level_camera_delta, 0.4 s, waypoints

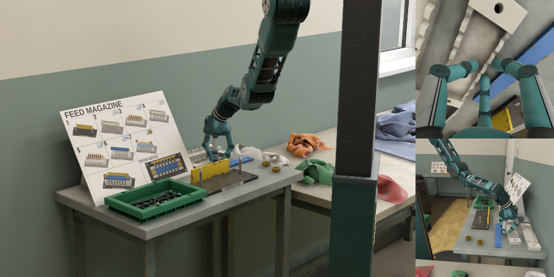R 30 688 2226, 0 100 0, 77 0 -63, 25, tips 0 -21 152, 18 10 152, -18 10 152. Base. Camera 707, 0 27 96, 100 0 0

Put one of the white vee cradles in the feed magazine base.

R500502499500500500487t500506500i494496500m506497500 B500500500
